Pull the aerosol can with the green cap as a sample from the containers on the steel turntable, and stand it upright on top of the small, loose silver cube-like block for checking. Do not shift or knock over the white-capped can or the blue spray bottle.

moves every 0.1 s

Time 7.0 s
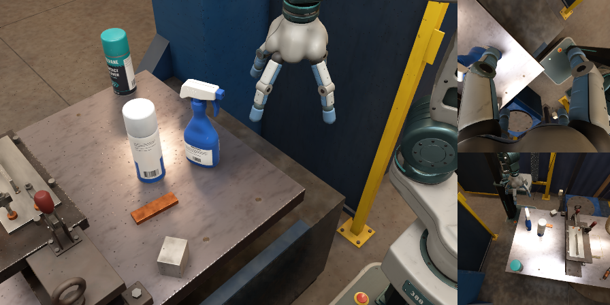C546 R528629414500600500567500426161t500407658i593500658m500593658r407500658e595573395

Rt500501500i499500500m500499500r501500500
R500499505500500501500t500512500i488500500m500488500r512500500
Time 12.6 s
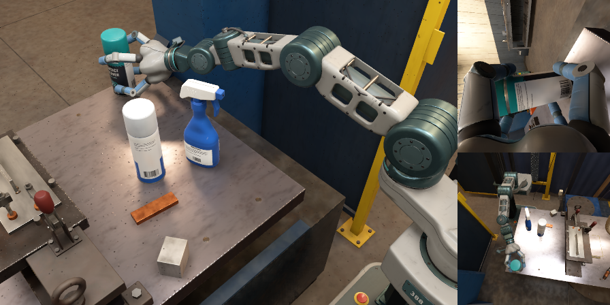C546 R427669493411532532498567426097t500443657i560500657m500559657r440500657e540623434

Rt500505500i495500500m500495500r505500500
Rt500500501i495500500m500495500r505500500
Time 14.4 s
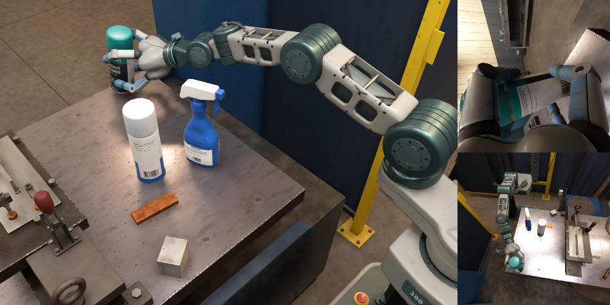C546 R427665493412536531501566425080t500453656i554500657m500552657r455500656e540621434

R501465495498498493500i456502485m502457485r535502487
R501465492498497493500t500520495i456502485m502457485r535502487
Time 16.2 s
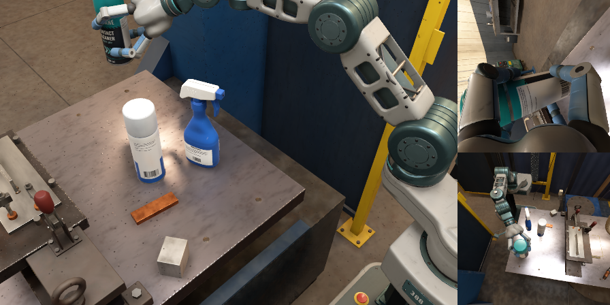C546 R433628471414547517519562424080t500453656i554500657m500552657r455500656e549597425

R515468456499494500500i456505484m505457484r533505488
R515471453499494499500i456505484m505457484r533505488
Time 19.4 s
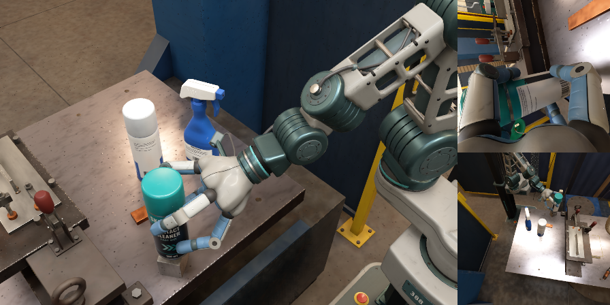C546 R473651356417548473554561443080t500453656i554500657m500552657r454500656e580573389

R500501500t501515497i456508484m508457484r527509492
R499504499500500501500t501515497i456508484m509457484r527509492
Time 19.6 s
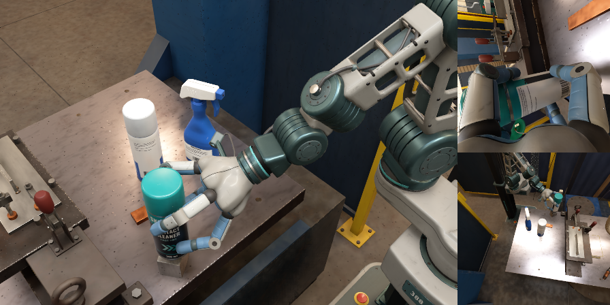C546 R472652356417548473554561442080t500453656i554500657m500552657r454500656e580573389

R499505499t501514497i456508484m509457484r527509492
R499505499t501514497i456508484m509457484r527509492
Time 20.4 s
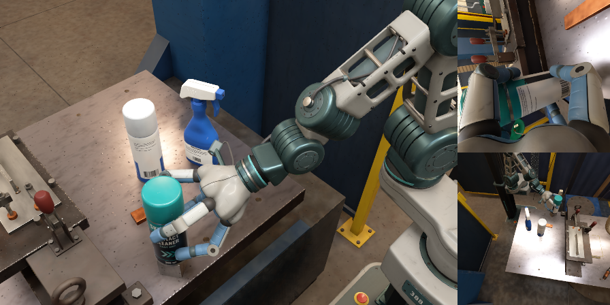C546 R472657356416548473554562442080t500453656i554500657m500552657r454500656e575574388

R501505500t501514497i456509483m510457484r525510492
R500499500t501514497i456509483m510457484r525510492
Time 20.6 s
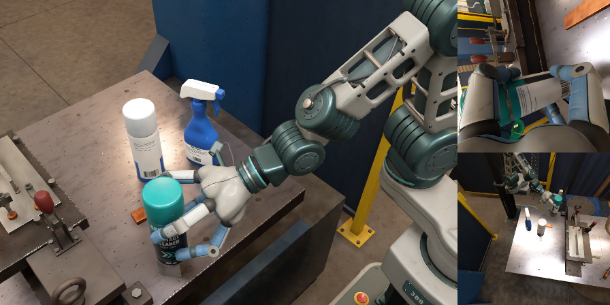C546 R472657356416547473553562443080t500453656i554500657m500552657r454500656e575574388

R500499500t501513498i456509484m510457484r525510493
Rt501513498i456509484m510457484r525510493
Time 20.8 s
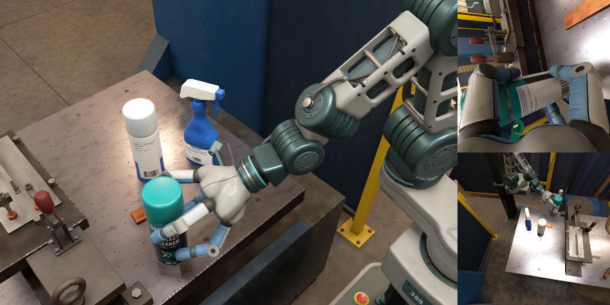C546 R472657356416548473554562443080t500453656i554500657m500552657r454500656e575574388

Rt501513498i456509484m510457484r525510493
Rt501513497i456510484m510457484r525510493
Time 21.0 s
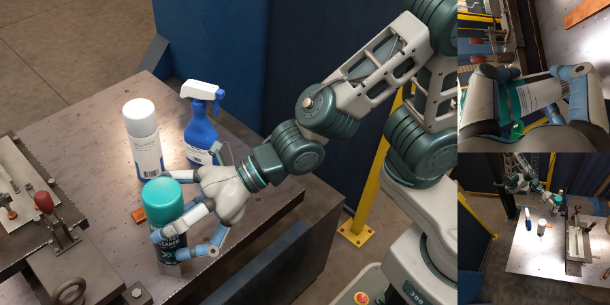C546 R472657356416548473554562443080t500453656i554500657m500552657r454500656e575574388

Rt501513497i456510484m510457484r524511493
Rt501512497i457507484m508458484r524508493
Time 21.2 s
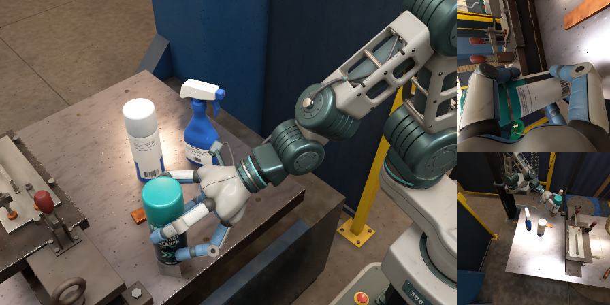C546 R472657356416548473554562443080t500453656i554500657m500552657r454500656e575574388

R500500500t500506499i479503496m503479496r511503498
Rt500499500i501500500m500501500r499500500
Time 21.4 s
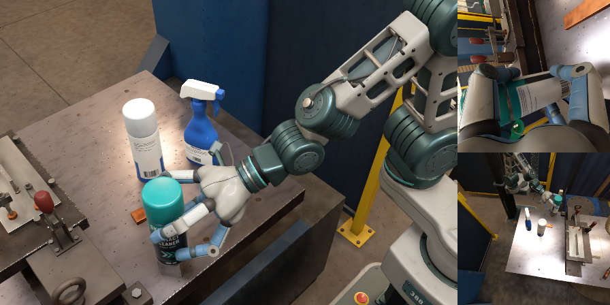C546 R472657356416548473554562443081t500452656i554500657m500553657r454500656e575574388

Rt500498500i502500500m500502500r498500500
Rt500496500i504500500m500504500r496500500
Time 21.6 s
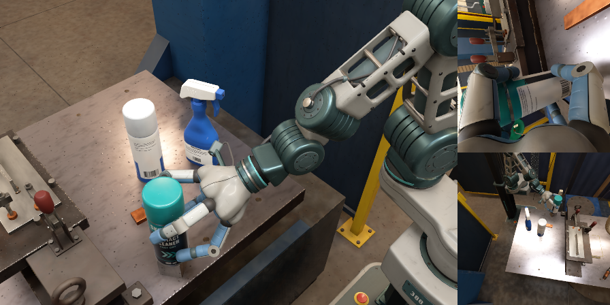C546 R472657356416548473554562443086t500451656i557500657m500555657r452500656e575574388

Rt500487500i510500500m500511500r486500500
Rt500472500i525500500m500525500r471500500
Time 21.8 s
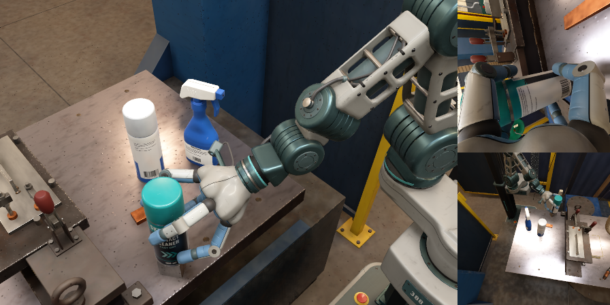C546 R472657356416548473554562443100t500442657i562500657m500561657r444500657e575574388

Rt500477500i521500500m500521500
Rt500488500i509500500m500510500r485500500
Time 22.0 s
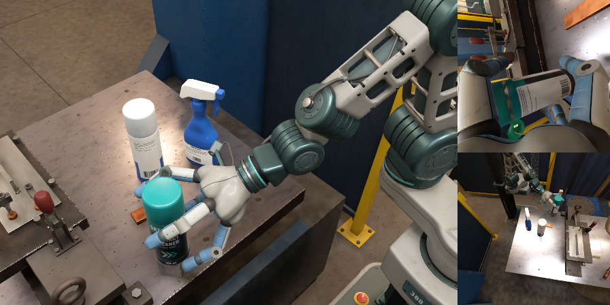C546 R472657356416548473554562443133t500425657i578500657m500576657r426500657e575574388

Rr496500500
hold
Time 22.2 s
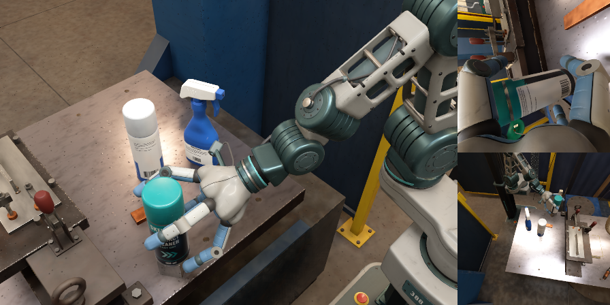C546 R472657356416548473554562442133t500424657i577500657m500576657r424500657e575574388

R504497501
R511493503i499500500
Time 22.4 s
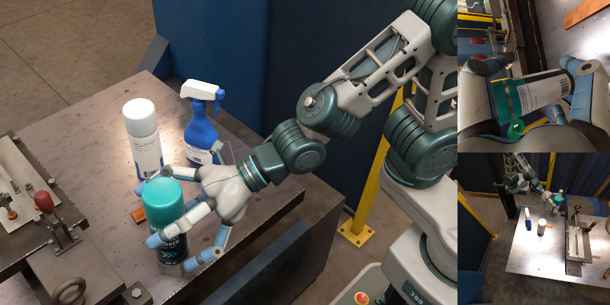C546 R473656357416548473554562442133t500424657i576500657m500576657r424500657e576574389

R520486506
R527479508
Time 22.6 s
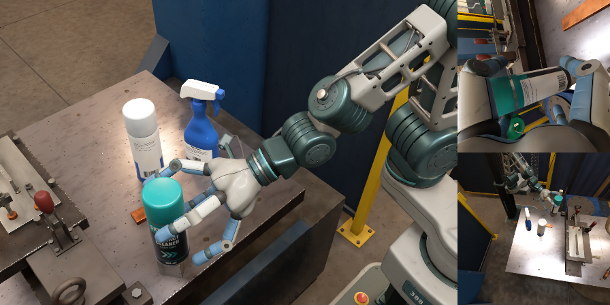C546 R478653358416548473553562442133t500424657i576500657m500576657r424500657e581573390

R531474509
R532472510
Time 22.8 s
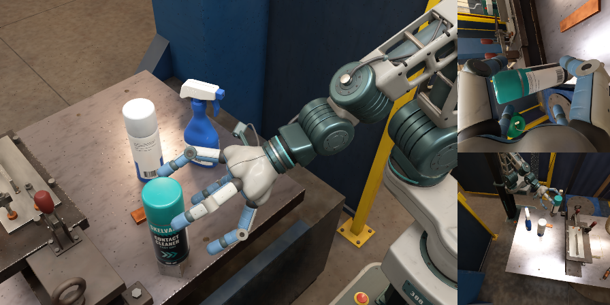C546 R484647360416547474553562442133t500424657i576500657m500576657r424500657e591573394

R530472509e549501515
R527474507
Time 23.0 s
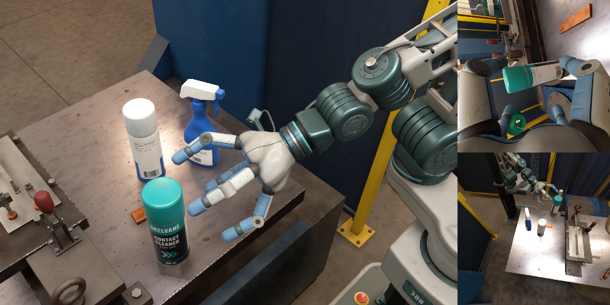C546 R490641362416547473553562442133t500424657i576500657m500576657r424500657e602573397

R521479505
R515485504
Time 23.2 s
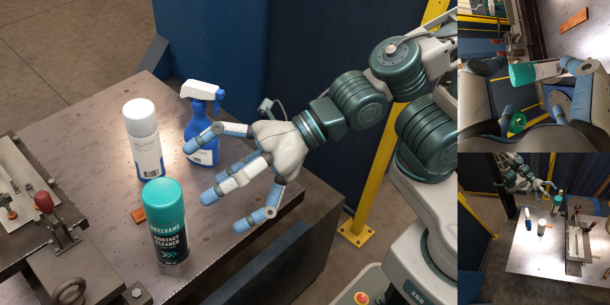C546 R495637363416547473553562442133t500424657i576500657m500576657r424500657e610574400

R508491503
R503496501e504495497
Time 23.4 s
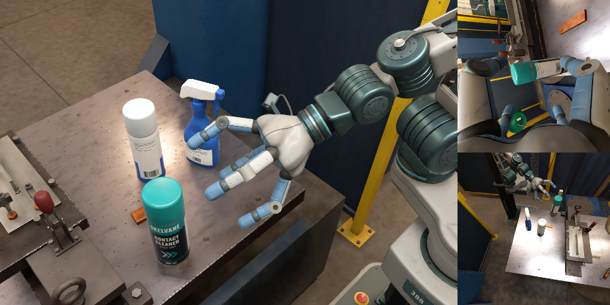C546 R496635364416548473553562443133t500424657i576500657m500576657r424500657e613575401

Re499493494
hold
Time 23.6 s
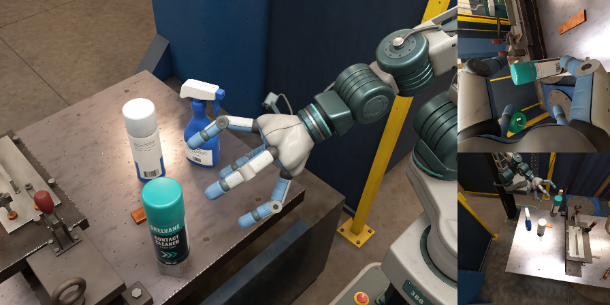C546 R496636364416548474553562442133t500424657i576500657m500576657r424500657e613573399

R500499499
hold
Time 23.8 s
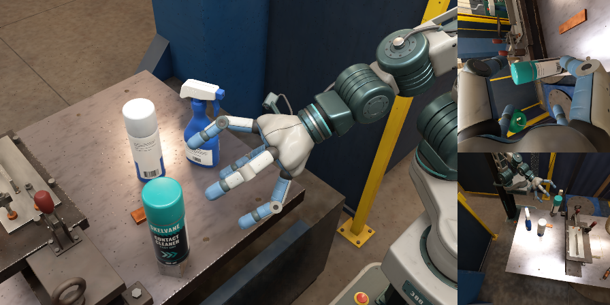C546 R496635364416548473554562443133t500424657i576500657m500576657r424500657e613573399

hold
hold
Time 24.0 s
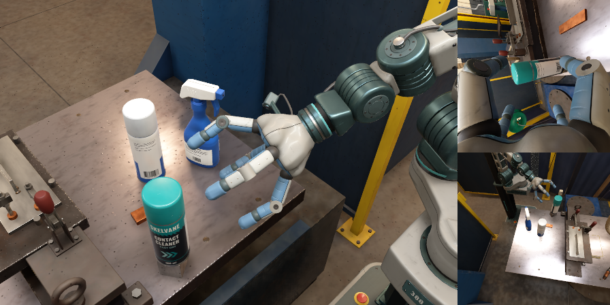C546 R496635364416548473554562443133t500424657i576500657m500576657r424500657e613573399

hold
hold
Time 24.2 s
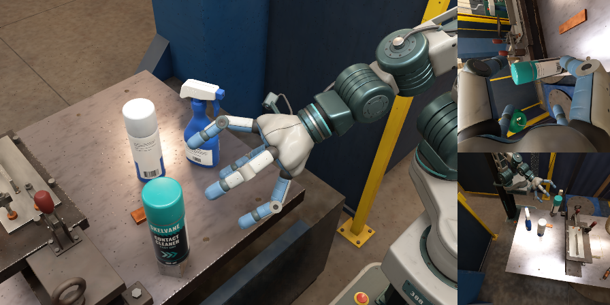C546 R496635364416548473554562442133t500424657i576500657m500576657r424500657e613573399

hold
hold
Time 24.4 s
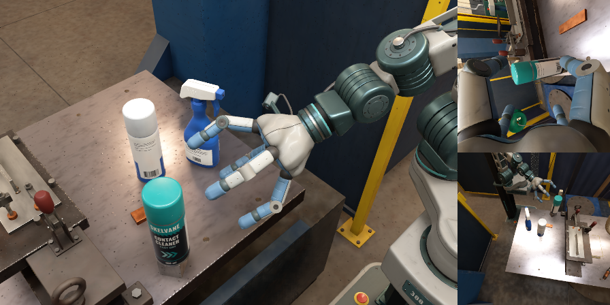C546 R496635364416548473554562442133t500424657i576500657m500576657r424500657e613573399

hold
hold
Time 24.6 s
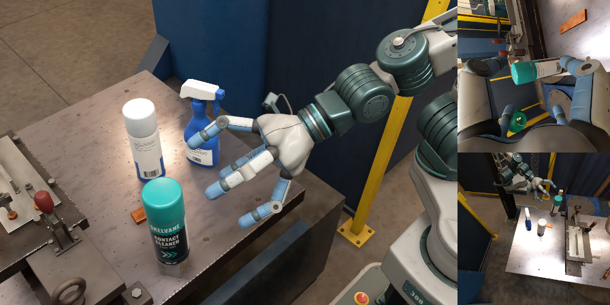C546 R496635364416548473554562442133t500424657i576500657m500576657r424500657e613573399

hold
hold
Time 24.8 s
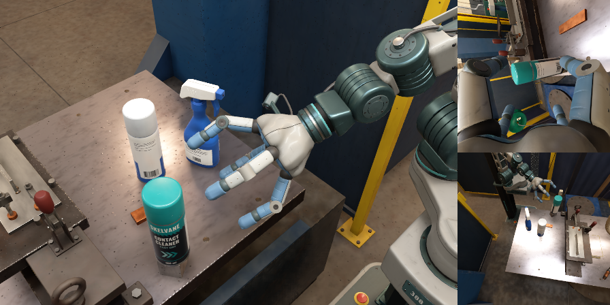C546 R496635364416548473554562442133t500424657i576500657m500576657r424500657e613573399

hold
hold
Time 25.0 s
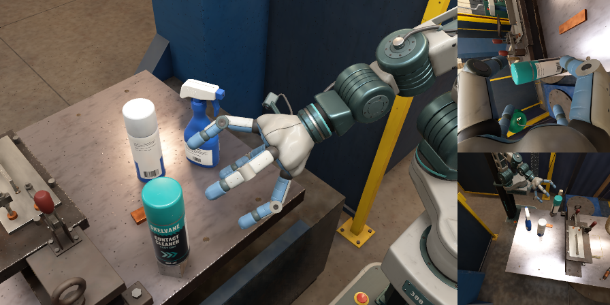C546 R496635364416548473554562442133t500424657i576500657m500576657r424500657e613573399

done
